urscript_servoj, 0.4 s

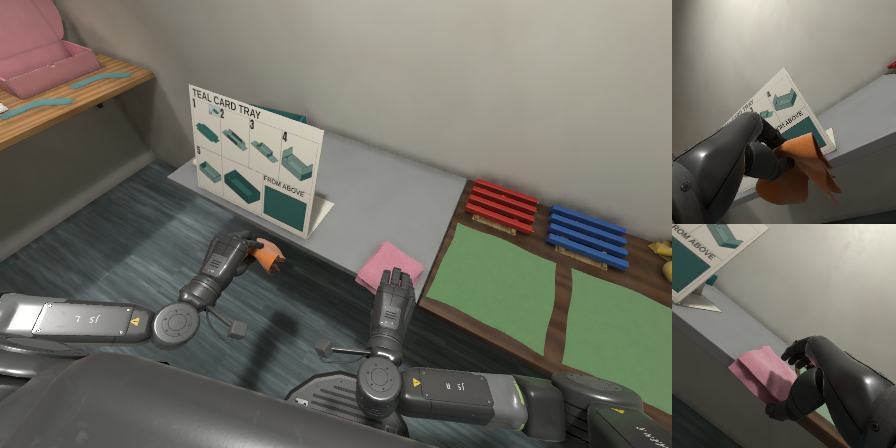R joints 32 23 -99 115 -46 -101 95, 339 -27 842, 61 -4 -79, 79 -5 61, 70, tips 15 5 124, 21 89 126, 4 89 125, -13 90 122, -27 90 109. L joints 11 78 -73 130 -67 -62 122, 346 278 903, 70 -8 -71, -70 7 -71, 4, tips 14 -35 125, 21 -54 127, 3 -54 127, -13 -48 122, -28 -49 110. Torso joints 347. Base. Head 14 52. Camera 67 20 1431, 59 15 -79, 24 -97 0
servoj([0.5593, 0.3936, -1.7277, 2.0050, -0.8052, -1.7611, 1.6646]) # right
rq_move(70) # right
set_thumb([0.015, 0.005, 0.124]) # right
set_index([0.021, 0.089, 0.126]) # right
set_middle([0.004, 0.089, 0.125]) # right
set_ring([-0.013, 0.090, 0.122]) # right
set_little([-0.027, 0.090, 0.109]) # right
servoj([0.1874, 1.3569, -1.2751, 2.2691, -1.1643, -1.0752, 2.1357]) # left
rq_move(245) # left
set_thumb([0.014, -0.035, 0.125]) # left
set_index([0.021, -0.054, 0.127]) # left
set_middle([0.003, -0.054, 0.127]) # left
set_ring([-0.013, -0.048, 0.122]) # left
set_little([-0.028, -0.049, 0.110]) # left
set_torso([0.347])
set_base([0.000, 0.000, 0.0000])
set_head([0.2453, 0.9089])

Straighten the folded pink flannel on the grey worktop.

servoj([0.3942, 0.2991, -1.6640, 1.7342, -1.0925, -1.7480, 1.7497]) # right
rq_move(56) # right
set_thumb([0.015, 0.003, 0.124]) # right
set_index([0.021, 0.092, 0.125]) # right
set_middle([0.004, 0.092, 0.125]) # right
set_ring([-0.013, 0.092, 0.122]) # right
set_little([-0.028, 0.094, 0.108]) # right
servoj([0.1873, 1.3557, -1.2753, 2.2682, -1.1638, -1.0756, 2.1357]) # left
rq_move(255) # left
set_thumb([0.020, -0.074, 0.106]) # left
set_index([0.019, -0.031, 0.116]) # left
set_middle([0.005, -0.041, 0.120]) # left
set_ring([-0.013, -0.047, 0.121]) # left
